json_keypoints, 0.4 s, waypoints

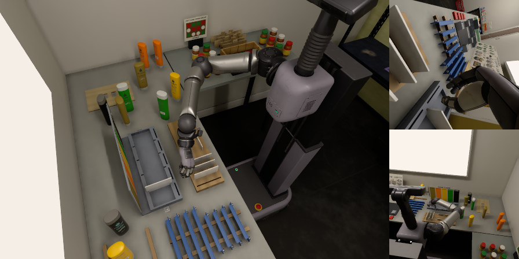R 538 49 84, 41 3 -91, 0 100 3, 14, tips 13 26 104, 20 53 105, 5 52 105, -9 34 55. Base. Camera 677 472 955, -24 -55 -80, -92 39 1
{"arm": {"points": [489.4, 45.7, 194.1, 538.2, 32.6, 83.9, 538.0, 66.4, 85.0], "thumb": [12.7, 26.0, 104.5], "index": [20.2, 52.7, 105.1], "middle": [5.1, 52.3, 105.2], "ring": [-8.6, 33.9, 55.1]}, "base": [0.0, 0.0, 0.000]}

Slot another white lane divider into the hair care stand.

{"arm": {"points": [392.3, 62.4, 179.5, 439.1, 45.3, 69.0, 439.1, 79.6, 69.0], "thumb": [12.0, 25.4, 104.5], "middle": [5.1, 52.4, 105.2], "ring": [-8.6, 33.9, 54.4]}, "base": [0.1, 0.1, 0.000]}
